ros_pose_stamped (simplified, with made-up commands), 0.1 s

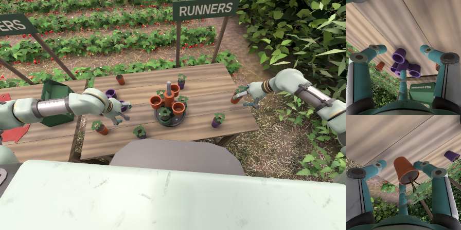R 566 -344 134, 30 32 -90, 63 64 44, 62, tips 0 -49 147, 32 15 148, -30 15 148. L 426 307 130, 39 2 -92, -92 -5 -39, 81, tips 0 49 147, 42 -24 147, -42 -24 147. Base. Camera 92 4 714, 50 4 -87, 7 -100 0
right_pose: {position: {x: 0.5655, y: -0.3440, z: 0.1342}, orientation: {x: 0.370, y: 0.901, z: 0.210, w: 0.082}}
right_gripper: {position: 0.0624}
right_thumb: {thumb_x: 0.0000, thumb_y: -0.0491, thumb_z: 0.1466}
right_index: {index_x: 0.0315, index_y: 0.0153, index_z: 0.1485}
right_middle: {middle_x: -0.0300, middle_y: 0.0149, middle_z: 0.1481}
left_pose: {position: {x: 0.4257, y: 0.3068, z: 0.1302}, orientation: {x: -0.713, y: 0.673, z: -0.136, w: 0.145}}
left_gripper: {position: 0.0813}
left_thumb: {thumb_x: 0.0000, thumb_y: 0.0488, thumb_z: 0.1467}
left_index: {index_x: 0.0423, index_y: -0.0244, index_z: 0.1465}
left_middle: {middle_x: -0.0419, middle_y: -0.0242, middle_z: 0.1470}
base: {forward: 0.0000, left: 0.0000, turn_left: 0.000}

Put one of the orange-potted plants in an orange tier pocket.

right_pose: {position: {x: 0.5708, y: -0.2918, z: 0.1715}, orientation: {x: 0.282, y: 0.933, z: 0.217, w: 0.061}}
right_gripper: {position: 0.0480}
right_thumb: {thumb_x: 0.0000, thumb_y: -0.0492, thumb_z: 0.1466}
right_index: {index_x: 0.0233, index_y: 0.0134, index_z: 0.1467}
right_middle: {middle_x: -0.0213, middle_y: 0.0136, middle_z: 0.1463}
left_pose: {position: {x: 0.4261, y: 0.3069, z: 0.1300}, orientation: {x: -0.713, y: 0.673, z: -0.137, w: 0.144}}
left_gripper: {position: 0.0814}
left_thumb: {thumb_x: 0.0000, thumb_y: 0.0489, thumb_z: 0.1467}
left_index: {index_x: 0.0421, index_y: -0.0244, index_z: 0.1467}
left_middle: {middle_x: -0.0421, middle_y: -0.0245, middle_z: 0.1470}
